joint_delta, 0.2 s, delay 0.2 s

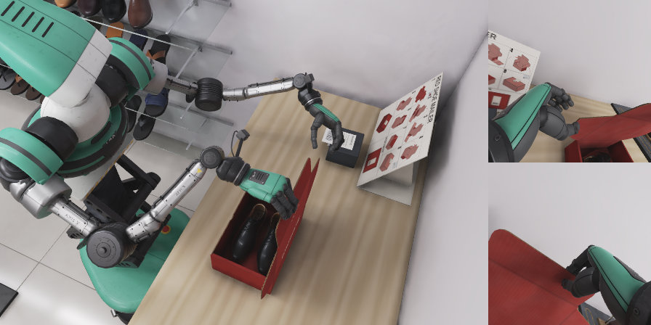R joints 74 12 -49 89 4 -77 49, 679 -17 1140, 57 -1 -82, 82 -1 57, 3, tips 15 34 125, 21 52 126, 4 51 124, -13 51 122, -27 57 109. L joints 54 28 0 63 76 -67 21, 688 278 1049, 15 -89 -42, -99 -17 0, 35, tips 15 -22 124, 21 -72 126, 4 -72 126, -12 -73 122, -27 -75 109. Torso joints 252. Base. Camera 774 -507 1952, -25 55 -80, 91 42 1

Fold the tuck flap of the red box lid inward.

R344601392656126619736497t502519494i499492495m500498499r500498499l500498499 L507499497492499498501501t500500500i500500500m500500500r500500500l500500500 B500500500
